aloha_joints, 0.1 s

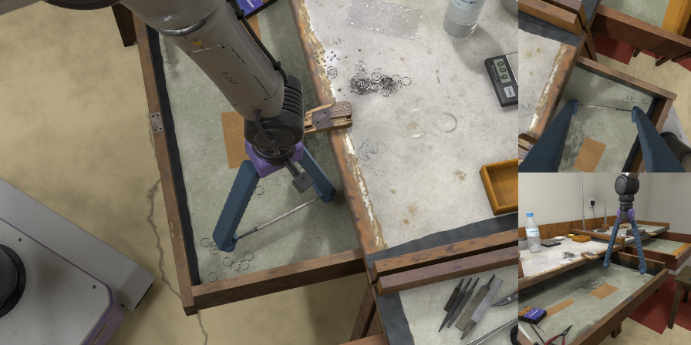R joints -32 54 106 0 20 62, 601 355 730, -1 -1 -100, -50 -87 1, 179. Torso joints 212. Camera 910 -110 2215, -23 32 -92, 85 53 -3
[-0.558, 0.937, 1.857, -0.007, 0.355, 1.087, 0.94, 0.212]

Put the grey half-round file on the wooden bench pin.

[-0.557, 0.911, 1.875, -0.006, 0.363, 1.086, 0.93, 0.212]
